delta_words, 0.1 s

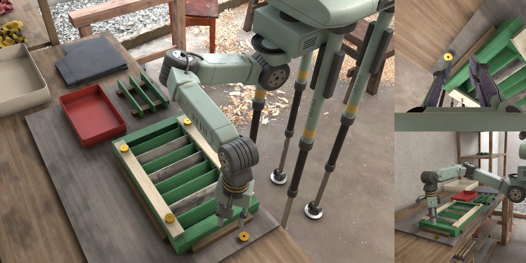R 86 864 547, 0 100 0, -96 0 29, 38. Base. Camera 981, 0 71 71, 100 0 0

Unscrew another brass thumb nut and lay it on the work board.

R left 27 up 6 away 3 cw 26
